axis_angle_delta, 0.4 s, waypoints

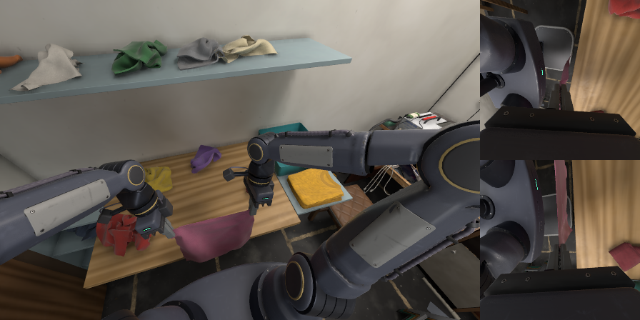R 286 -132 1063, -22 17 -96, 98 0 -22, 2. L 287 118 1062, -22 -17 -96, 98 0 -22, 2. Base. Camera 48 -22 1573, 65 -19 -73, -28 -96 0

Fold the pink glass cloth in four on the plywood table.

right position: -0.7 0.1 -5.9; rotation: -0.11 0.99 0.06 1.4; gripper: 0.0
left position: -0.7 0.0 -5.9; rotation: 0.08 1.00 0.00 1.7; gripper: 0.0
base: 0.0 0.0 0.0
